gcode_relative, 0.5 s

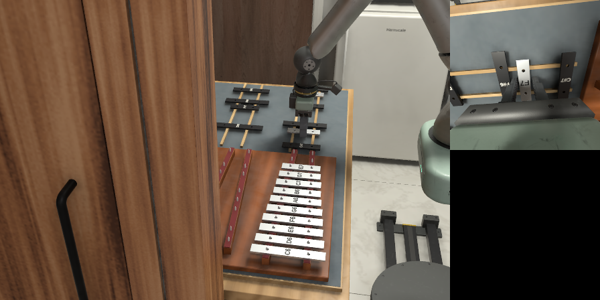R 475 17 889, 0 -1 -100, -3 100 0, 32. Base. Camera 351 1443 1714, 21 -82 -53, -97 -23 -3

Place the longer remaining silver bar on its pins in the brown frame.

G91 G1 X0.0 Y0.1 Z-0.3 A0.0 B0.0 C0.0 S24.0
